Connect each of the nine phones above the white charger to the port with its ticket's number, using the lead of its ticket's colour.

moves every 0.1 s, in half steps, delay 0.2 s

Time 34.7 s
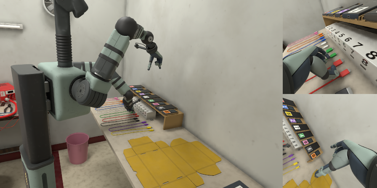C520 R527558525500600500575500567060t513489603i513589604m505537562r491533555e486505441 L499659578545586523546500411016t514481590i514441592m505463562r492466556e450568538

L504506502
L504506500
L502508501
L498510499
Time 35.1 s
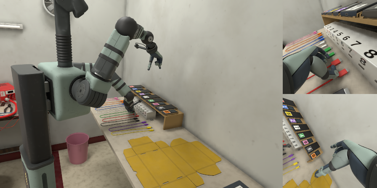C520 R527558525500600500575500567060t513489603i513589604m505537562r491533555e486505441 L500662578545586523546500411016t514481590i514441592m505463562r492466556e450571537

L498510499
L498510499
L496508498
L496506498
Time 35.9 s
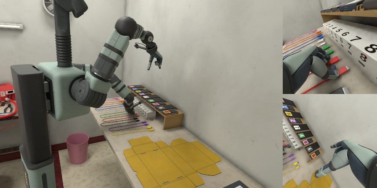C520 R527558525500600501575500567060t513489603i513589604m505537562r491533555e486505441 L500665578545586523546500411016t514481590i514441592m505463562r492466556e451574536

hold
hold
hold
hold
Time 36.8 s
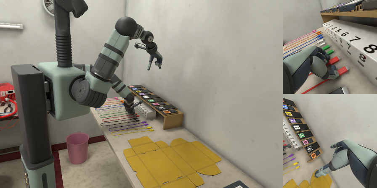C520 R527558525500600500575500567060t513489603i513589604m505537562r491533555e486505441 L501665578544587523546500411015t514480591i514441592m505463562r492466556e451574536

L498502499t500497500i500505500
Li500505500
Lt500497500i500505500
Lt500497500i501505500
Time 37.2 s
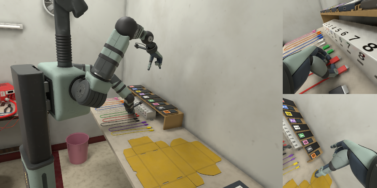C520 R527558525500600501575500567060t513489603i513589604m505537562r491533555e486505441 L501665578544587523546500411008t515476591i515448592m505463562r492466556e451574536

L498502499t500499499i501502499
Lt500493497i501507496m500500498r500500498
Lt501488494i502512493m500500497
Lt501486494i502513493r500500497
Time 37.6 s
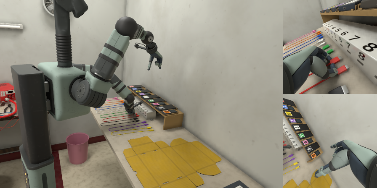C520 R527558525500600500575500567060t513489603i513589604m505537562r491533555e486505441 L501665578544587523546500411006t515476591i516450592m505463562r492466556e451575535

Lm500500497
Lt501487494r500500498
Lt501491496i500508495m500500499r500500499
Lt500499500i498499498m500500503r500500502
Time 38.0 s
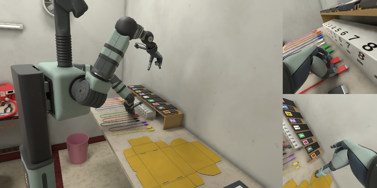C520 R527558525500600500575500567060t513489603i513589604m505537562r491533555e486505441 L501665578544587523546500411005t515475590i518451592m505463558r492466553e451575535

Lt499505501i497492499m500500504r500500503
Lt499505500i497490500m500500504r500500503
Lt499506500i498491500
Li499496500
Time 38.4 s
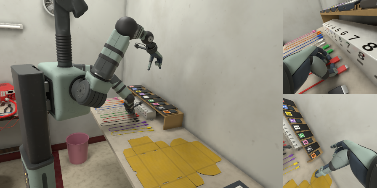C520 R527558525500600500575500567060t513489603i513589604m505537562r491533555e486505441 L501665578544587523546501411008t515476591i516447591m505464561r492466554e451575535

Lt499504500i499500500
L499498497i500501500
L497490496t499502501
L495478497
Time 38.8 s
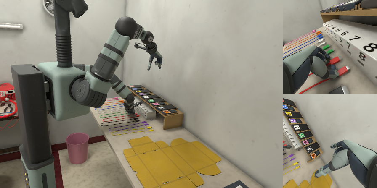C520 R527558525500600500575500567060t513489603i513589604m505537562r491533555e486505441 L501665578544587523546500411015t514480590i514441591m505463562r492466555e451575535

L487468495t500499500
L478468491t500498500
L477474493
L481482493
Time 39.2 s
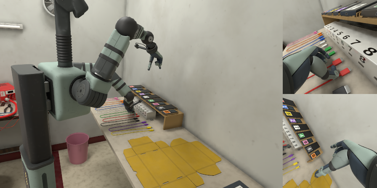C520 R527558525500600500575500567060t513489603i513589604m505537562r491533555e486505441 L499660577544587523546500411016t514481591i514441591m505463562r492466555e451570537

L489490495
hold
hold
hold
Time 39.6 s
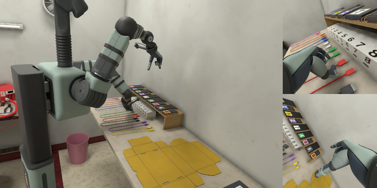C520 R527558525500600500575500567060t513489603i513589604m505537562r491533555e486505441 L496657576544587523546501411015t514480591i514441591m505463562r492466555e449565538

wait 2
L500500500t500501500i500499500
L504502502500502500500
L506504501
L506504501
L506504501
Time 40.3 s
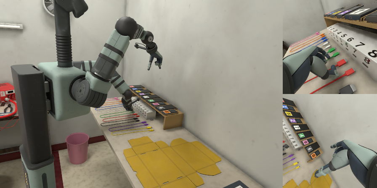C520 R527558525500600500575500567060t513489603i513589604m505537562r491533555e486505441 L497658576544587523546501411015t514480591i514441591m505463562r492466555e450566538

L506506501
L505506503
L505506503
L505508503
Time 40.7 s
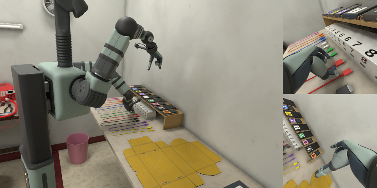C520 R527558525500600500575500567060t513489603i513589604m505537562r491533555e486505441 L499659576544587523546501411016t514481591i514440591m505463562r492466555e450568537

L504508500
L504506502
L504506502500502500500
L502508501
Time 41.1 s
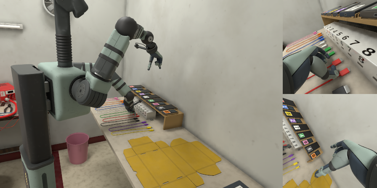C520 R527558525500600500575500567060t513489603i513589604m505537562r491533555e486505441 L500661577544587523546501411016t514481591i514440591m505463562r492466555e451570536

L500510500
L498510499
L499508497
L498508499
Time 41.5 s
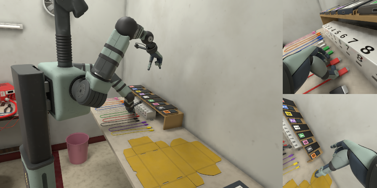C520 R527558525500600500575500567060t513489603i513589604m505537562r491533555e486505441 L501663577544587523545501411016t514481591i514440591m505463562r492466555e451573536

L498506499
L498498499
hold
hold
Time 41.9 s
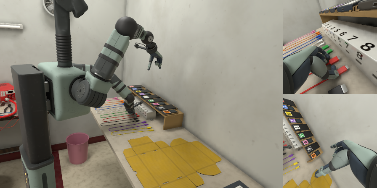C520 R527558525500600501575500567060t513489603i513589604m505537562r491533555e486505441 L501665577544587523545500411016t514481591i514440591m505463562r492466555e451574535

hold
hold
hold
L496498498501498498500
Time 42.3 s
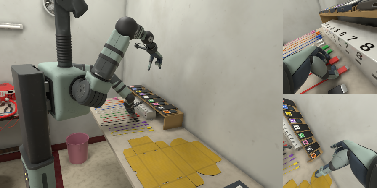C520 R527558525500600500575500567060t513489603i513589604m505537562r491533555e486505441 L501665577544587522545500411016t514481591i514440591m505463562r492466555e451574535

Lt500498500i500502500
L497500496t500495500i500505500
hold
L498500499i500505500
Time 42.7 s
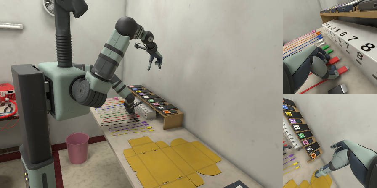C520 R527558525500600500575500567060t513489603i513589604m505537562r491533555e486505441 L501665577544587523545500411015t514480591i514441591m505463562r492466555e451574535

L498502499t500498500i500505500
Lt500498500i500505500
Lt500498500i500505500
Lt500497500i501505500
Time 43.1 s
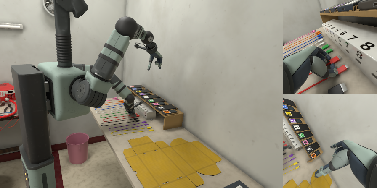C520 R527558525500600501575500567060t513489603i513589604m505537562r491533555e486505441 L501665577544587523545500411008t514476591i515447592m505463562r492466555e451574535

Lt500499499i500502499
Lt501493497i502507496m500500498r500500499
Lt501488494i502512493m500500497r500500497
Lt501490496i502509495
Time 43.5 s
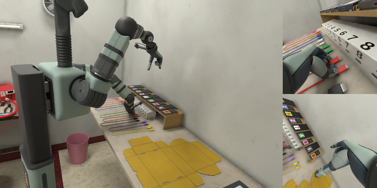C520 R527558525500600501575500567060t513489603i513589604m505537562r491533555e486505441 L501665577544587523545500411006t515475591i515450592m505464562r492466555e451574535

Lt500494497i501506497m500500497
Lm500500497r500500498
L497498501r500500498
L496496500t500494498m500500497r500500498
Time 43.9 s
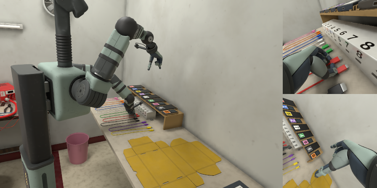C520 R527558525500600500575500567060t513489603i513589604m505537562r491533555e486505441 L501665577544587523545500411005t515475590i516450592m505463559r492466552e451575535

L492496498
L487498495m500500498r500500498
L481498493m500500498
L479498492
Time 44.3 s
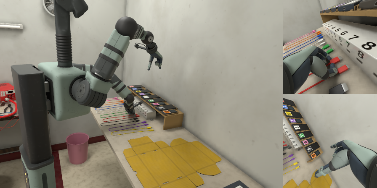C520 R527558525500600500575500567060t513489603i513589604m505537562r491533555e486505441 L500665577544587523546500411005t515475590i515450592m505463555r492466550e451574535

L481498493m500499498r500499498
L484498496t501495498i501505498r500499499
L490498497t500498499i500502499m500500501r500500501
Lt500501500i500499500r500501501
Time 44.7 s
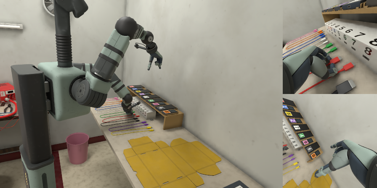C520 R527558525500600500575500567060t513489603i513589604m505537562r491533555e486505441 L497665575544587523545500411006t514475590i515450592m505463553r492466548e450572537

hold
Lt500502500i500499500
Li500499500
Lt500504500i500497500
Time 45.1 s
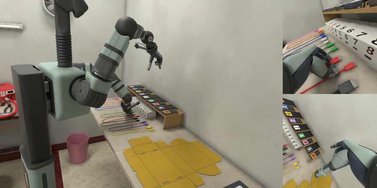C520 R527558525500600500575500567060t513489603i513589604m505537562r491533555e486505441 L496665575544587523545500411007t515476591i515449592m505463554r492466549e450572537

Li499496500
Lt499502500i499495500m500501503r500500503
Lt500499500m500500505r500500504
Lm500500505r500500505
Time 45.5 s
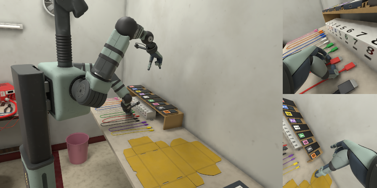C520 R527558525500600500575500567060t513489603i513589604m505537562r491533555e486505441 L496665575544587523545500411012t514479590i515446592m505463555r492466549e450572537

L496496500m500500505r500500504
hold
L496496498m500500502
Lr500500501
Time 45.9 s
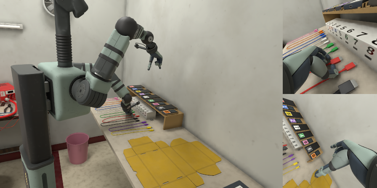C520 R527558525500600500575500567060t513489603i513589604m505537562r491533555e486505441 L496664575544587523545500411012t514478590i514443592m505464561r492466554e450571538

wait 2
L498500499
L498502499
hold
L498502499
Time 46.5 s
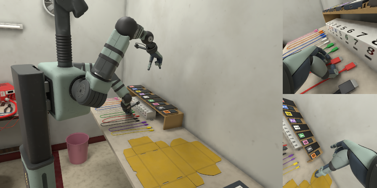C520 R527558525500600500575500567060t513489603i513589604m505537562r491533555e486505441 L496665575544587523545500411012t514478590i514443592m505464562r492466556e450571538

L498502499
L498502499
L497502501
hold
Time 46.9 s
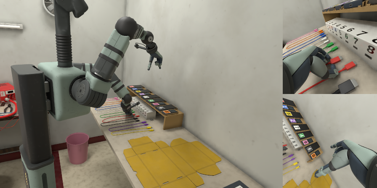C520 R527558525500600500575500567060t513489603i513589604m505537562r491533555e486505441 L496665575544587523545500411012t514478590i514443592m505464562r492466556e450572537

L498504499
hold
L498498499
hold
hold
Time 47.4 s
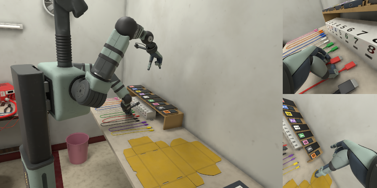C520 R527558525500600501575500567060t513489603i513589604m505537562r491533555e486505441 L496665575544586523545501411012t515478590i514443592m505464562r492466556e450572537

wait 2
Lt499500500
Lt500498500i501502500
L496502498498500499500t500495500i501505500
hold
Li500505500
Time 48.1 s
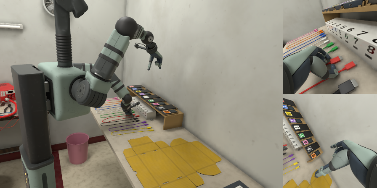C520 R527558525500600500575500567060t513489603i513589604m505537562r491533555e486505441 L496665575544587523545500411012t514478590i514443592m505464562r492466556e450572537

L498502499i500505500
Lt500501500i500501500
Lt500497498i501505498m500500499r500500499
Lt501491496i502510495m500500497r500500497
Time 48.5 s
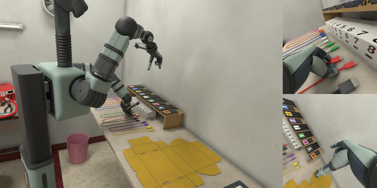C520 R527558525500600501575500567060t513489603i513589604m505537562r491533555e486505441 L496665575545587523546500411006t515475591i515449592m505464562r492466556e450572538

Lt501487494i502513493
Lm500500497
Lt501487494m500500497r500500498
Lr500500498
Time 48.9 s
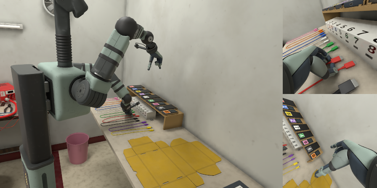C520 R527558525500600500575500567060t513489603i513589604m505537562r491533555e486505441 L496666575545587522546500411005t515474590i517450592m505464560r492466553e450572538

Lm500500497r500500498
Li496512493r500500498
Lm500500498
Lt501492496i495507495m500500501r500500501
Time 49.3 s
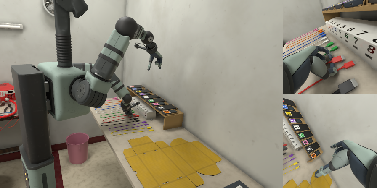C520 R527558525500600500575500567060t513489603i513589604m505537562r491533555e486505441 L496666575545587522545500411004t515474590i521450592m505464556r492466551e450572538

L498500499500502500500t501499499i492499498m500500505r500500504
L502498501500506500500t500504500i492494499r500500505
L504498504501510498500t500497500i497503499m500500506
L504498504t500493498i500507498m500500501r500499500
